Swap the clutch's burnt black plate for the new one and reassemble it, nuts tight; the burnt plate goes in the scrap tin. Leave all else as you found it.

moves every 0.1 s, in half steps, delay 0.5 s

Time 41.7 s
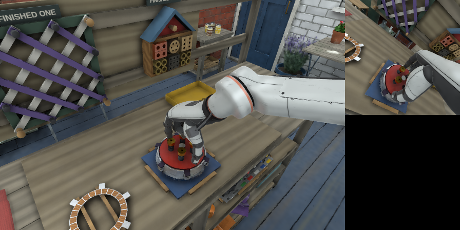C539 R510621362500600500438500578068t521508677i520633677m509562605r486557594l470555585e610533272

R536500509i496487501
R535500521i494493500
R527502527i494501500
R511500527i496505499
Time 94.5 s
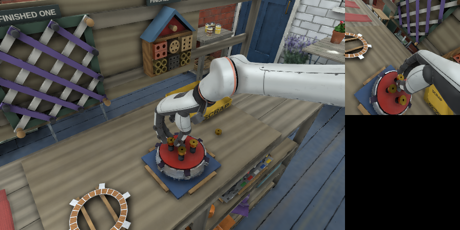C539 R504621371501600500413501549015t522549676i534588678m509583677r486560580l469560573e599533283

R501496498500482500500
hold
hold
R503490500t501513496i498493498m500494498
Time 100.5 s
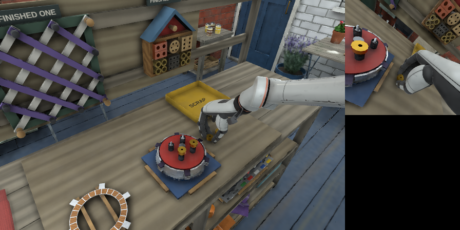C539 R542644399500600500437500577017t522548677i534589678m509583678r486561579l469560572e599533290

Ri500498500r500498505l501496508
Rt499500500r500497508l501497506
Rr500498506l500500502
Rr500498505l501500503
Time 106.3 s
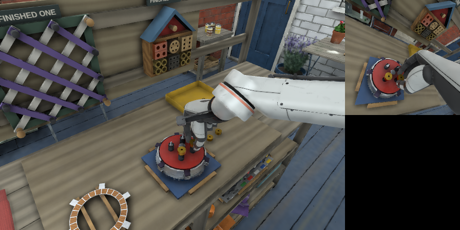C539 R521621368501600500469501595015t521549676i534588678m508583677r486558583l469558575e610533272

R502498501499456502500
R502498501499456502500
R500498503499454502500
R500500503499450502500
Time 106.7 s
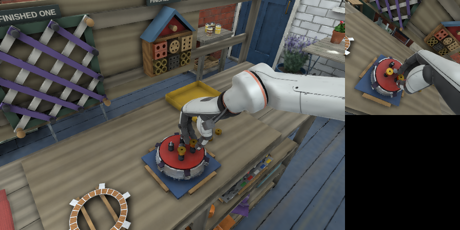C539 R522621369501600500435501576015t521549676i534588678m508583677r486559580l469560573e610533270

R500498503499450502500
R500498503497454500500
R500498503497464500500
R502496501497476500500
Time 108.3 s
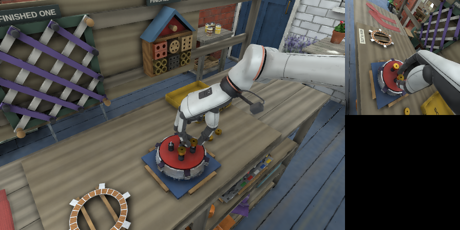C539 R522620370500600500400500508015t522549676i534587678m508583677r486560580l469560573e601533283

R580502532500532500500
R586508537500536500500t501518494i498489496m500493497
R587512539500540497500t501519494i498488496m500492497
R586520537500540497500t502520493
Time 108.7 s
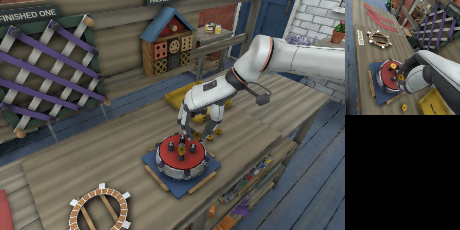C539 R527614372500600500401500514015t521549676i534588678m508584677r485561579l468560572e602532280

R581530536501540498500
R568548528503538497500
R553560521501536496500
R538562516501530496500
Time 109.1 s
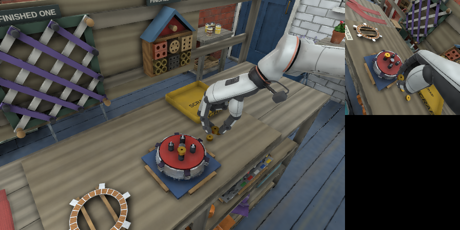C539 R544615380498600499408499538015t521549676i534588678m508584677r485561579l468560572e604532274

R528562513501526498500
R519558508501518498500
R515552504503512497500
R506542502
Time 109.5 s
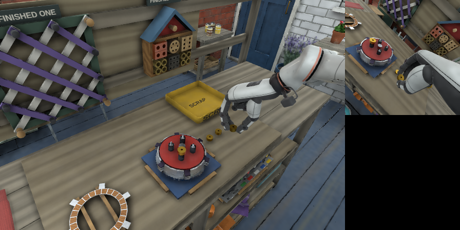C539 R560623387499600499423499564015t521550676i534588678m508584677r485561579l468560572e604533271

R501532498501502498500
R501524498t502517495i498489497m500493497
R500514500t501513496i498491497m500494497r500501500
R500508500
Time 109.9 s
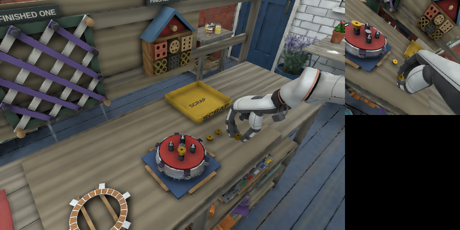C539 R566636389499600499435500576015t521550676i534588678m508584677r485561579l468560572e604532274

hold
Rt502514496m500495498
hold
hold
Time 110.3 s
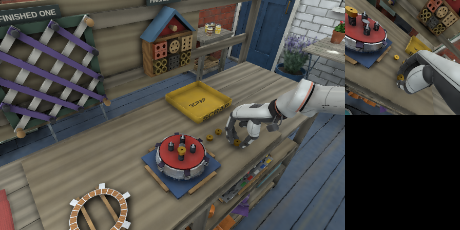C539 R567642390500600500437500577015t521550676i534588678m508584677r485561579l468560572e603532276

hold
R501500498
R500502500
R500504500
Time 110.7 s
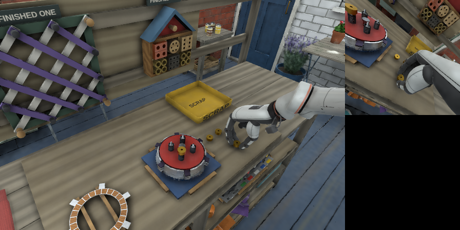C539 R567643390500600500437500577015t521549676i534587678m509583677r486561579l468560572e603532276

hold
R501502498
R500500500t501515495
Rt501514496
hold
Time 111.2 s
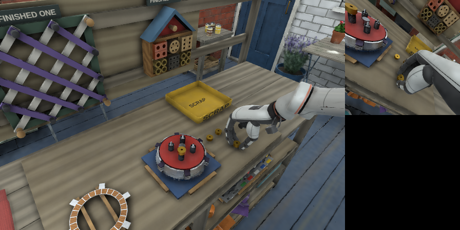C539 R567644390500600500437500577015t521549676i534587678m509583677r486561579l468560572e603532277

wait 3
R501500498t501509498i499495499m500497499
Rt500501500i500499500m500499500
Rt500499500i500501500m500501500
Rt500499500i500501500m500502500
Rt500498500i500502500m500502500
Rt500497500i500503500m500503500
Rt500494500i500505500m500506500r500498503l501498503
Rt500493500i499506500m500507500r500498505l500499505
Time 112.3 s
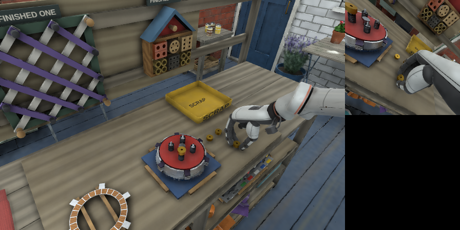C539 R567644390500600500437500577017t521548677i534588678m508584678r486561579l468560572e603532277

Rt501493500i499505500m500504500r500497510l501497508
Rt501495500i499504500l501499504
Ri500502500r500498509l502498508
R500498500t500502500i501500500
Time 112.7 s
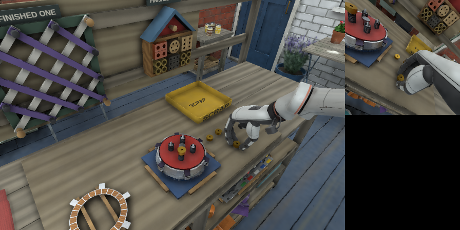C539 R567644390500600500437500577023t521545676i534591678m508588678r486561580l468559572e603532277

R500496500t501510498i500496499m500496498r500500501l501499502
Rt501519496i499492498m500493497r500500496l500500496
R501492498t502521494i499490498m500491497l501500496
R501482498t499492502i501504501m500503502r500500503l500500502
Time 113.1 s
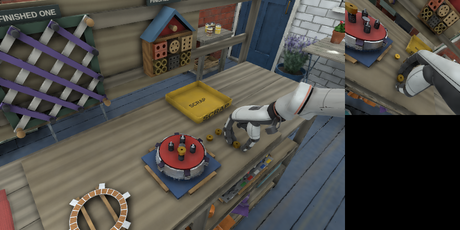C539 R567644390500600500437500577034t521539676i533596678m509592678r486558589l469557579e603532277

R498468499500504500500t499496501i500501500m500501501r500501503l500500503
R493454496500510500500t500502499i499497499m500498499r500501498l500501499
R486448491500516500500t500495501i500499501m500502501r500500501l501500501
R477452486500522500500
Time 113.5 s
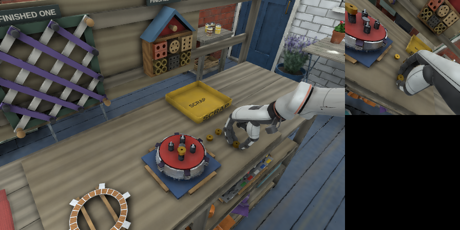C539 R567644390500600500437500577018t522550674i533591677m509588676r486557590l470556581e603532277

R470460483500528500500i501501501l500500502
R468466482498530499500l500500501
R468470482500530500500
R467472483500530500500
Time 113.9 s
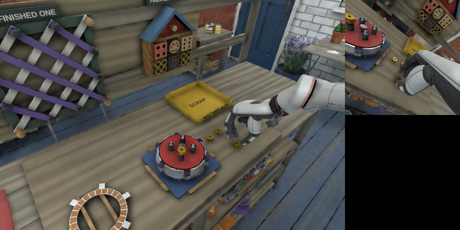C539 R565635389500600500442500582020t522548674i533591677m509588676r486557591l470556582e605533270

R467474483500530500500
R463472482500534500500
R460470480500538500500
R458466478498540499500
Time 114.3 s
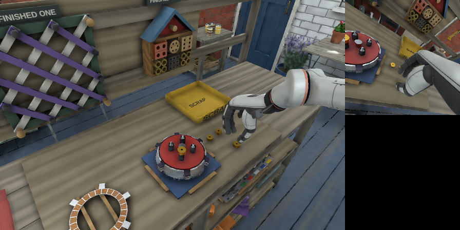C539 R558627385500600500461500592029t521541676i534592678m509591678r486557594l470556584e608534263

R451466475498546499500
R440464469500552500500
R433474465500556500500
R431486464498556499500
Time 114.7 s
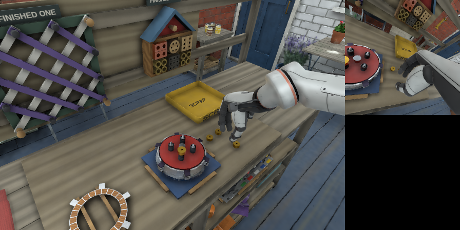C539 R550621381499600500486499599029t521541676i534592678m509591678r486557594l470556584e613534262

R430498462496554499500
R431504461496554499500
R433508462496550499500
R436510465496544499500
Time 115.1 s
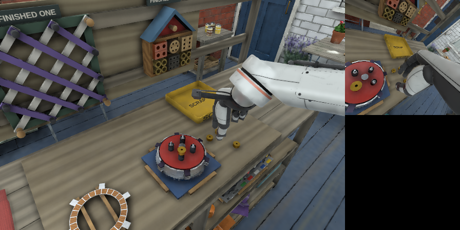C539 R538613374499600502524499597029t522541676i534592678m509591678r486557594l470556584e611533271

R443514468496536499500
R452518473496526502500
R467524480496514502500
R483528489497506500500
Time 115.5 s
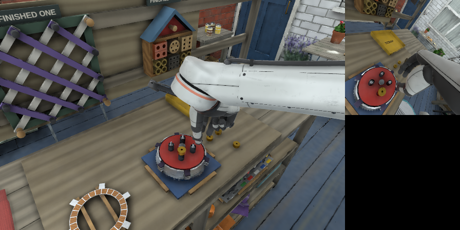C539 R523613366500600502560498580029t522541676i534592678m509591678r486557594l470556584e595533283

R495524493
R500518497
R503510500
R503504500
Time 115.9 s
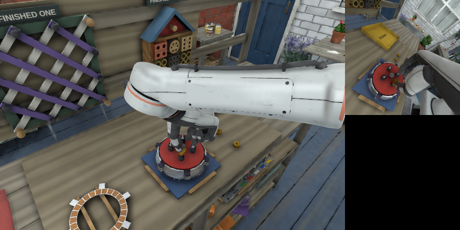C539 R512616361500600502576499566029t522541676i534592678m509591678r486557594l470556584e581536289

hold
hold
R503500500t500504500i500495500m500495500
R501502498
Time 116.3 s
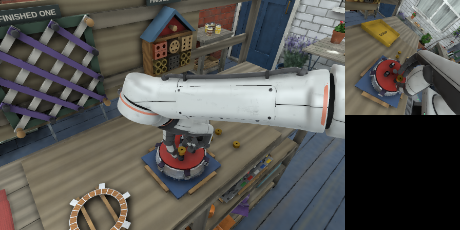C539 R511620360501600501576499565029t522541676i534592678m509591678r486557594l470556584e580536289

R501502498t500504500i500495500m500495500
R503500500500498500500t500503500i499500500m500495500
R503500500500486500500t500503500m500495500
R503500500499468502500t500499500m500495500
R503498500499452502500t500503499i500496499m500498499
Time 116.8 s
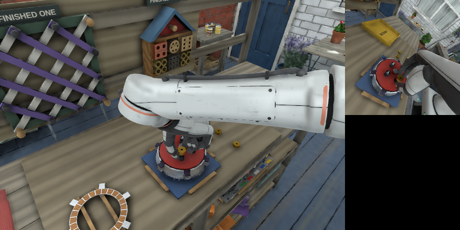C539 R511621360500600501576499565023t522544676i534589678m509588678r486557594l470556584e580536289

R503498500500440500500t500512497i499491498m500495497r500501496l500500497
R503498500502434501500t501520494i499488497m500493496r500500496l501500496
R502498501500434503500t501520493i498487496m500493496r500500496l501501496
R499498502500434503500t500518494r500500496l501501496
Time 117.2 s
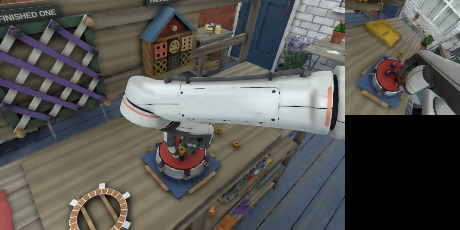C539 R511621360500600500568500574019t522546676i533589678m508584679r486557594l470556584e583535288

R499496502502434501500i498486495m500496498r500500496
R499496502500432503500t496517494i498485495r500501496l500501497
R500496503500434503500t494514495i498487496m500498499r500501496l500501497
R499496502500438503500t492516495i498486496r500501496l500501497
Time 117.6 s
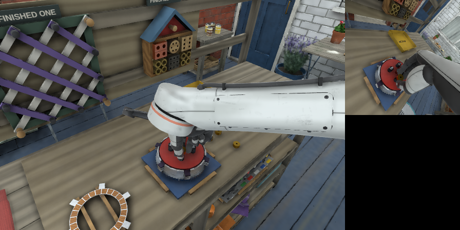C539 R512622360501600500527500596014t524549676i534589679m508580676r486557590l470556581e597533281

R499496502500440503500t490517494i498485495m501500500r499501496l500501497
R497496500500446503500t489517494l500501497
R496496499500452503500t496516494m501503501r499502498
R496496499499456504500
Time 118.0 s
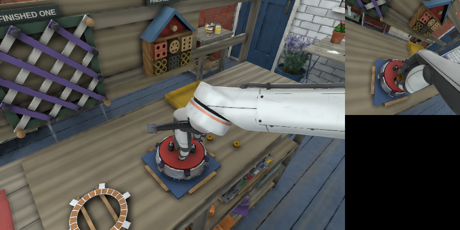C539 R512622360501600499478501597012t529550675i534589678m508577675r486558585l470558577e608533275

R494496498497456503500i498481494m501505502r500502499l500501499
R494496498499454502500
R493496496499454502500m501507503r500501499
R494494495497456503500t502514496i496479494m501506504
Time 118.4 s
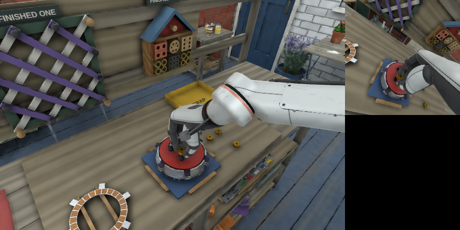C539 R513622361501600500445501583011t523550675i534591679m508574674r486559581l469559573e611533272

R494496495496452502500m501505503
R495496496497450500500t503516495i497482494m500500501
R497496495496452502500t502518495i497481494
R498496493496456502500
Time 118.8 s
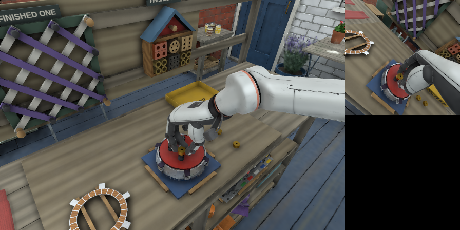C539 R513622362501600501419500558008t519553674i535590679m508574674r486561580l469560572e609533272

R498494493496466502500t499519494m500503502
R496494492496478502500i498481494m501504502
R498494490494488501500
R499494492496494499500t496520493i498479493
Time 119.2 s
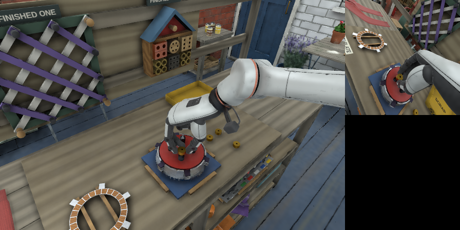C539 R512621362500600502404500527011t522550676i534589679m508575675r486561580l468560572e604532277

Rt503520494i497480494m500497499
Rt506519494m500494498
hold
R501494496t509519494i495482493
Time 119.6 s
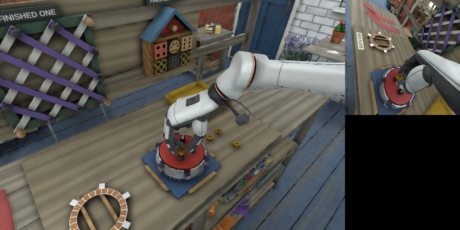C539 R512621362499600501400499510011t518551675i534588679m509578677r486561580l468560572e602532280

R504486495
R507474498
R514468502497502500500
R528474510498508499500t508520494i496480493m500497499
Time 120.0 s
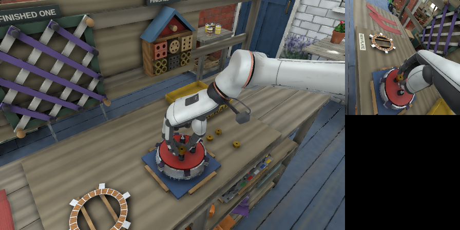C539 R512620362500600501400500509010t515552675i536586679m509579677r486561580l468560572e601532281

R546482520500516500500
R564490527500524500500
R578500531498530499500
R586506535500536500500t508521493
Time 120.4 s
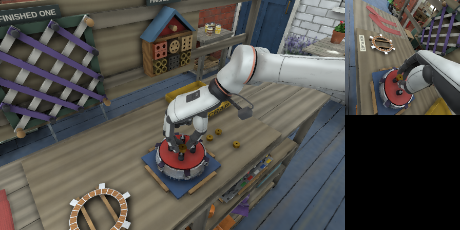C539 R512617362500600500400500509010t518551676i535587679m509578677r486561580l468560572e602532280

R590510538501540498500
R590518538500540497500
R584528536500540497500t509521493
R571542530500538497500
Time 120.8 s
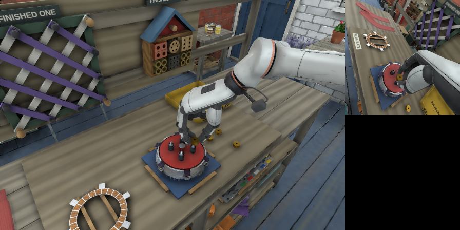C539 R526614368499600500403500526011t518550676i535587679m509577677r486561580l468560572e605532274

R558556524501536496500
R543562520503532497500
R533564514503528497500
R524560509503522497500t508522493m500499500
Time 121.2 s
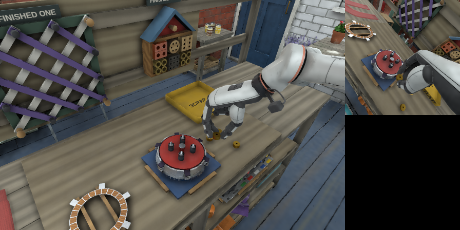C539 R545618376499600499416499554011t519550676i535587679m509577677r486561580l468560572e607533267

R515552507501514498500
R507544504501508498500
R504538501t509521493
R501528498t509520493m500500499
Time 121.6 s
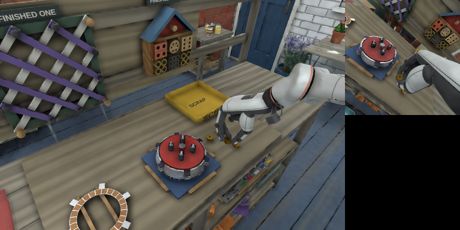C539 R555631380499600499431500573011t520550676i535587679m509577677r486561580l468560572e606533266

R500516500t508517495i496482494m500502501
R500508500t507515495i496483494
R501504498
hold
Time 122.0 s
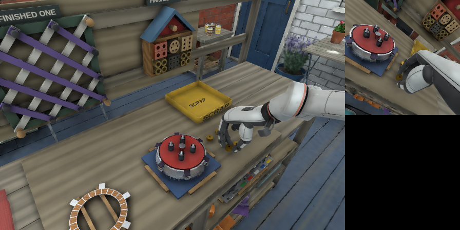C539 R557640381500600499437500577011t521550676i535587679m509577677r486561580l468560572e606533268

hold
hold
R500500500
R500502500
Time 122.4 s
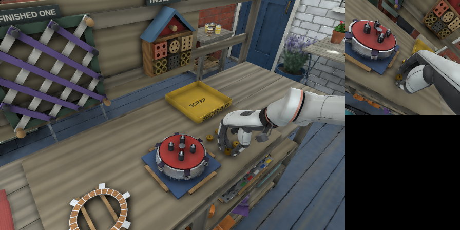C539 R557643381500600500437500577013t523549676i535588679m509578678r486561580l468560572e605533270

R500502500
R500502500
R500500500
hold
hold
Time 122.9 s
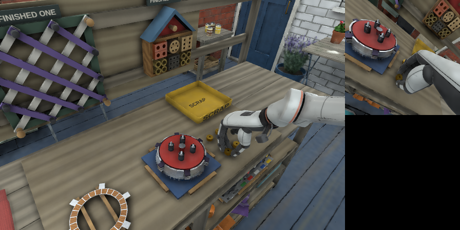C539 R557644381500600500437500577013t523549676i535588679m509578678r486561580l468560572e605533270

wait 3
Rt503509498i498491497
Rt500501500i500499500
Rt500499500i500501500m500501500
Rt500499500i500502500m500502500
Rt501499500i500502500m500503500
Rt501498500i500503500m500504500
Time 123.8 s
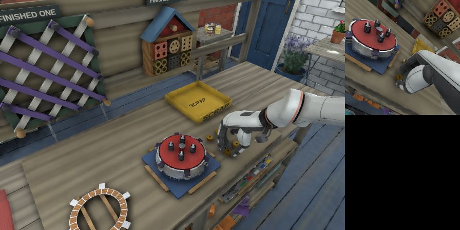C539 R557644381500600500437500577013t523549676i534587679m509578678r486561580l468560572e605533270

Rt500492500i499507500m500511500r500498503l500499502
Rt499492499i499507499m500511500r500495505l501496505
Rt499496500r500498509l501497508
Rt499501500i500500499r500499506l501499504
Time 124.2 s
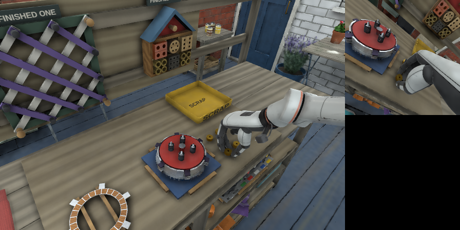C539 R557644381500600500437500577017t522546677i535589679m509579678r486561580l468560572e605533270

R501498498i500497500r500500503l501500502
R501496498r500500503l501500502
Rr500501504l500500504
R500496500i500499500r500500503l500500502
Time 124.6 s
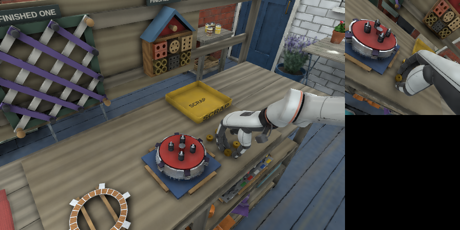C539 R557644381500600500437500577033t522539676i534596678m509591678r486557584l469557576e605533270

R500492500r500500503l500500502
R500484500l501500502
R500472500
R500458500l501499501
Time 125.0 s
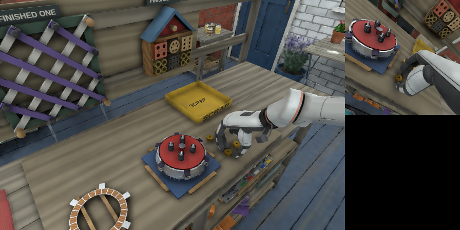C539 R557644381500600500437500577031t521540677i534594678m509592678r486557589l469556579e605533270

R497444497l500499501
R490432497
R483428496
R474432494
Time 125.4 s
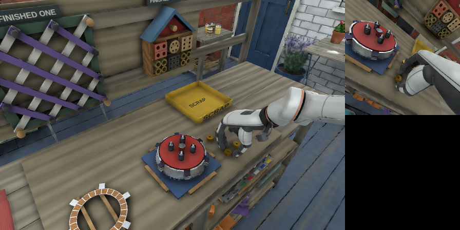C539 R557641381500600500437500577031t521540677i534593678m509592678r486557593l470556583e606533268

R471438494
R471448494
R475458495
R481466495
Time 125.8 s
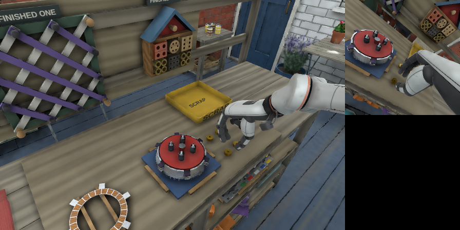C539 R556630381500600500437500577031t521540677i534593678m509592678r486557594l469555584e607534264

R485474496
R490482497
R494490498
hold
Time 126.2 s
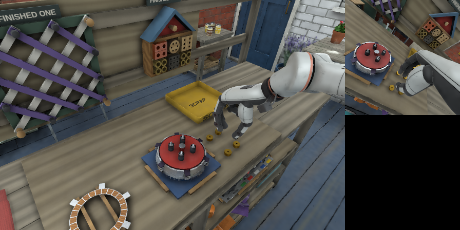C539 R549616380500600500437500577031t521540677i534593678m509592678r486557594l469555585e609534262

R500496500
R500498500
hold
hold
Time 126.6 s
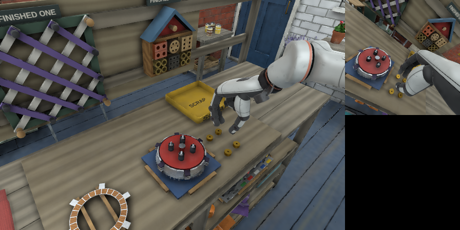C539 R546611379500600500437500577031t521540677i534593678m509592678r486557594l469555585e610534262

hold
Rt500495501i500507502m499496497
Rt499479503i497524504m498480482
Rt500461502i496542502m498473458
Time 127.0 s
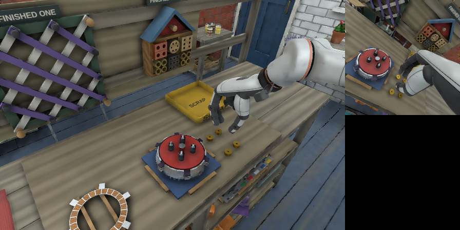C539 R546610379500600500437500577031t521540677i534593678m509592678r486557594l469555585e610534262

Rt501458499i492542497m500476442
Rt501465495i492530494m501490451
Ri492514496m502497476
Rm501499492
Rm501501496
Rt500499500i500501500m500501496
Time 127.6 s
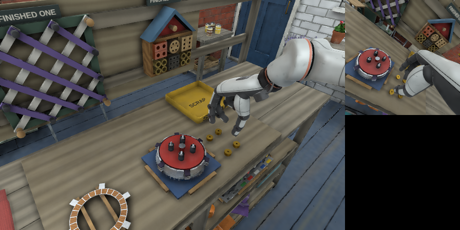C539 R546610379500600500437500577065t521511680i530628682m507567645r486557594l469555585e610534262

hold
hold
R491500498t500509502i500490502
R481500495t500515502i500488502
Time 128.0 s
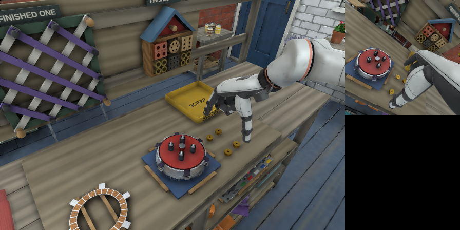C539 R546610379500600500437500577097t522485675i522648676m509561609r486557594l469555585e610534262

R470500493t500516501i500490501
R461500491t500511500i500490500
R455502489t500509500i500489500
R455502489t500512500i500489500
